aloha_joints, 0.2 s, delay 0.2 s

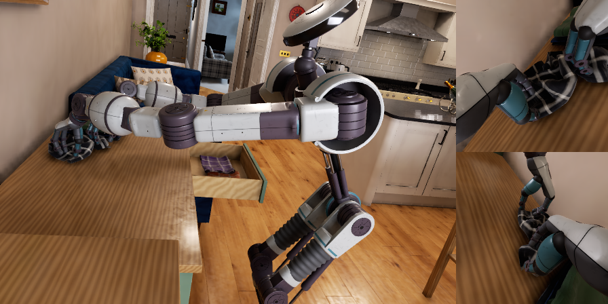R joints 71 51 -36 79 75 -64 -25, 829 -426 864, 0 0 -100, 82 58 0, 41, tips 22 28 153, 30 89 155, 6 89 154. L joints 102 -8 -83 39 63 -50 20, 935 -269 858, -2 0 -100, -85 53 1, 41, tips 21 -28 153, 30 -89 155, 6 -89 154. Torso joints 442. Base. Camera 584 1085 1436, -20 -91 -35, -98 16 15
[1.788, -0.145, -1.444, 0.673, 1.098, -0.866, 0.343, 0.34, 0.021, -0.028, 0.153, 0.030, -0.089, 0.155, 0.006, -0.089, 0.154, 1.237, 0.898, -0.624, 1.384, 1.317, -1.124, -0.438, 0.34, 0.022, 0.028, 0.153, 0.030, 0.089, 0.155, 0.006, 0.089, 0.154, 0.442, 0.000, 0.000, 0.000]

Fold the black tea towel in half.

[1.780, -0.175, -1.436, 0.613, 1.102, -0.846, 0.310, 0.34, 0.022, -0.027, 0.153, 0.030, -0.089, 0.155, 0.006, -0.089, 0.154, 1.224, 0.890, -0.624, 1.370, 1.314, -1.108, -0.451, 0.34, 0.021, 0.027, 0.153, 0.030, 0.088, 0.154, 0.006, 0.089, 0.154, 0.442, 0.000, 0.000, 0.000]
